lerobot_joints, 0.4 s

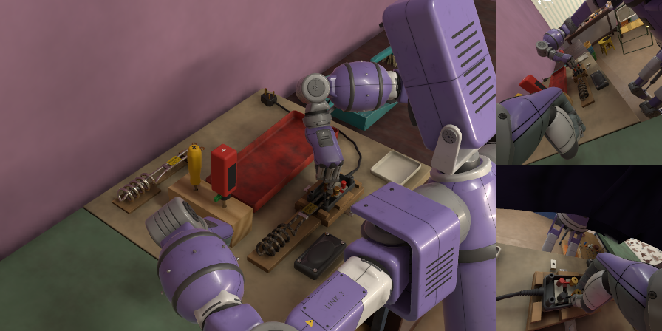R joints 112 27 -84 86 120 -96 -95, 433 -48 905, -1 1 -100, -92 40 1, 2, tips 17 36 124, 15 60 125, 7 45 63, -10 42 56. L joints 109 106 -73 119 126 -73 -59, 329 359 982, 0 0 -100, -36 93 0, 0, tips 21 -44 80, 17 -46 124, 6 -44 75, -10 -40 66. Torso joints 375. Base. Camera -335 856 1926, 58 -50 -64, -64 -77 2
{"right_j1.pos": 111.5, "right_j2.pos": 27.0, "right_j3.pos": -84.0, "right_j4.pos": 86.5, "right_j5.pos": 119.6, "right_j6.pos": -95.8, "right_j7.pos": -95.2, "right_grip.pos": 2, "right_thumb_x.pos": 16.5, "right_thumb_y.pos": 35.9, "right_thumb_z.pos": 123.9, "right_index_x.pos": 15.5, "right_index_y.pos": 60.2, "right_index_z.pos": 125.4, "right_middle_x.pos": 6.8, "right_middle_y.pos": 44.8, "right_middle_z.pos": 63.1, "right_ring_x.pos": -9.8, "right_ring_y.pos": 42.2, "right_ring_z.pos": 56.0, "left_j1.pos": 109.1, "left_j2.pos": 106.0, "left_j3.pos": -73.5, "left_j4.pos": 118.9, "left_j5.pos": 126.4, "left_j6.pos": -72.9, "left_j7.pos": -59.0, "left_grip.pos": 0, "left_thumb_x.pos": 20.9, "left_thumb_y.pos": -43.9, "left_thumb_z.pos": 80.5, "left_index_x.pos": 17.4, "left_index_y.pos": -46.4, "left_index_z.pos": 124.0, "left_middle_x.pos": 6.0, "left_middle_y.pos": -43.7, "left_middle_z.pos": 74.5, "left_ring_x.pos": -10.1, "left_ring_y.pos": -40.2, "left_ring_z.pos": 66.0, "t1.pos": 375.2, "forward.pos": 0.0, "left.pos": 0.0, "turn_left.pos": 0.0}

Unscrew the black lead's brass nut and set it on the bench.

{"right_j1.pos": 111.3, "right_j2.pos": 31.3, "right_j3.pos": -84.1, "right_j4.pos": 90.6, "right_j5.pos": 119.7, "right_j6.pos": -88.0, "right_j7.pos": -85.2, "right_grip.pos": 0, "right_thumb_x.pos": 16.5, "right_thumb_y.pos": 35.8, "right_thumb_z.pos": 124.0, "right_index_x.pos": 15.5, "right_index_y.pos": 60.3, "right_index_z.pos": 125.4, "right_middle_x.pos": 6.8, "right_middle_y.pos": 44.9, "right_middle_z.pos": 63.1, "right_ring_x.pos": -9.8, "right_ring_y.pos": 41.9, "right_ring_z.pos": 56.2, "left_j1.pos": 109.1, "left_j2.pos": 106.1, "left_j3.pos": -73.6, "left_j4.pos": 119.0, "left_j5.pos": 126.4, "left_j6.pos": -72.8, "left_j7.pos": -59.1, "left_grip.pos": 0, "left_thumb_x.pos": 21.0, "left_thumb_y.pos": -44.4, "left_thumb_z.pos": 79.8, "left_index_x.pos": 16.8, "left_index_y.pos": -47.4, "left_index_z.pos": 124.7, "left_middle_x.pos": 6.1, "left_middle_y.pos": -43.5, "left_middle_z.pos": 75.1, "left_ring_x.pos": -10.2, "left_ring_y.pos": -40.4, "left_ring_z.pos": 66.5, "t1.pos": 375.8, "forward.pos": 0.0, "left.pos": 0.0, "turn_left.pos": 0.0}
